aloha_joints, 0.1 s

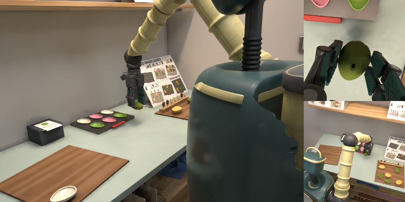R joints 147 -9 1 99 10 -49 -2, 761 -138 117, -1 -1 -100, 3 -100 1, 51. Torso joints 529. Base. Camera -312 592 514, 76 -59 -29, -62 -78 -5
[2.570, -0.164, 0.011, 1.723, 0.168, -0.854, -0.043, 0.46, 0.529, 0.000, 0.000, 0.000]

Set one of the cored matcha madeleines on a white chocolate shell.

[2.526, -0.210, 0.039, 1.605, 0.179, -0.911, -0.029, 0.42, 0.529, 0.000, 0.000, 0.000]
